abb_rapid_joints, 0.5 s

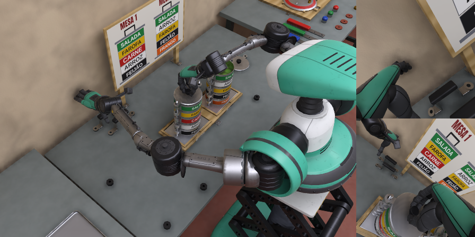R joints 101 22 -80 108 57 -96 81, 490 31 232, 1 0 -100, 100 -1 1, 17, tips 16 28 125, 21 60 126, 4 60 125, -13 54 122, -28 56 110. L joints 89 31 -86 47 68 -32 21, 789 263 111, 28 -1 -96, -96 9 -28, 96, tips 15 31 112, 21 -123 112, 4 -125 113, -13 -125 109, -30 -120 89. Torso joints 217. Base. Camera -93 790 1201, 41 -50 -76, -77 -64 0
T_ROB_R: MoveAbsJ [100.7,21.7,-79.7,107.8,57.1,-96.3,81.4], vmax, fine, tool0;
T_ROB_R: g_MoveTo 16.7;
T_ROB_R: Set_thumb [15.6,28.3,124.5];
T_ROB_R: Set_index [20.9,60.0,125.6];
T_ROB_R: Set_middle [4.4,59.8,125.1];
T_ROB_R: Set_ring [-12.6,53.9,121.7];
T_ROB_R: Set_little [-27.8,56.1,109.6];
T_ROB_L: MoveAbsJ [89.2,31.2,-86.4,46.7,67.5,-31.8,20.6], vmax, fine, tool0;
T_ROB_L: g_MoveTo 96.0;
T_ROB_L: Set_thumb [15.3,30.9,112.3];
T_ROB_L: Set_index [21.3,-123.3,112.4];
T_ROB_L: Set_middle [3.8,-125.2,113.0];
T_ROB_L: Set_ring [-12.9,-125.1,109.1];
T_ROB_L: Set_little [-29.6,-120.1,88.9];
Set_torso [216.8];
Set_base [0.0,0.0,0.0];

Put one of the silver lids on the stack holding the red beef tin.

T_ROB_R: MoveAbsJ [100.5,21.5,-79.9,107.4,56.9,-96.0,81.3], vmax, fine, tool0;
T_ROB_R: g_MoveTo 1.6;
T_ROB_R: Set_thumb [16.6,41.3,121.5];
T_ROB_R: Set_index [20.3,51.6,122.9];
T_ROB_R: Set_middle [4.6,55.4,123.3];
T_ROB_R: Set_ring [-12.6,53.8,121.7];
T_ROB_L: MoveAbsJ [89.3,29.5,-85.8,43.6,69.8,-32.5,18.0], vmax, fine, tool0;
T_ROB_L: Set_thumb [15.2,31.0,112.2];
T_ROB_L: Set_index [21.4,-123.4,112.4];
T_ROB_L: Set_middle [1.8,-129.7,112.0];
T_ROB_L: Set_ring [-15.9,-134.0,104.1];
